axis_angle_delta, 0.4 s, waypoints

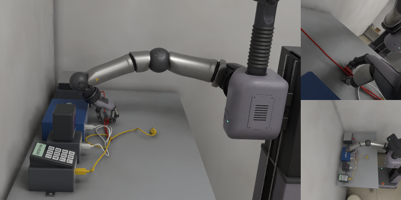R 528 -203 15, 1 -25 -97, -100 -7 1, 25, tips 13 20 105, 20 58 106, 5 58 105, -8 34 55. Base. Camera 495 1254 649, -8 -93 -35, -100 6 6

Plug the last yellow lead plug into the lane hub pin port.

position: -0.4 0.0 0.1; rotation: 0.36 -0.91 -0.22 8.2; gripper: 1.2; thumb: 0.0 0.6 0.0; index: 0.0 -0.8 0.0; middle: 0.0 -0.6 0.0; ring: 0.0 0.0 -0.1
base: 0.0 0.0 0.0
